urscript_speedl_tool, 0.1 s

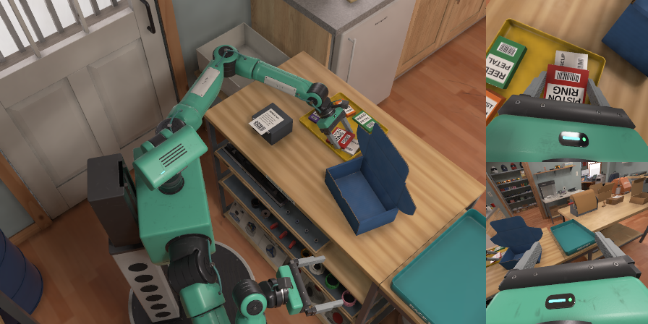R 158 1199 480, 95 18 26, 27 -1 -96, 110. L 312 1519 1182, 51 77 -38, -62 3 -78, 80. Base. Camera 2404, -4 81 58, 100 5 0

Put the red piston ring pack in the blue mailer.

speedl(in_tool([0.000, 0.000, 0.000, 0.00, 0.00, 0.00]), a=5) # right
rq_move(0) # right
speedl(in_tool([0.053, 0.000, -0.066, 0.00, 0.00, 0.00]), a=5) # left
rq_move(96) # left
set_base([0.000, 0.000, 0.00])
